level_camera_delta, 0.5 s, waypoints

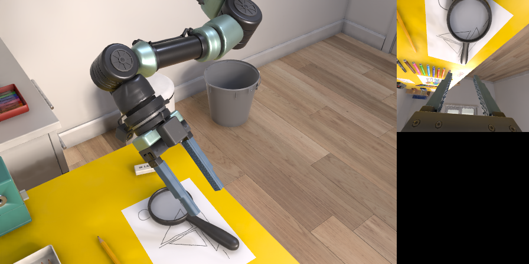R 7 484 395, 56 71 -43, 61 0 79, 52. Camera 1318, 0 66 75, 100 1 0

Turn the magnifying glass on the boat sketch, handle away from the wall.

R500523500
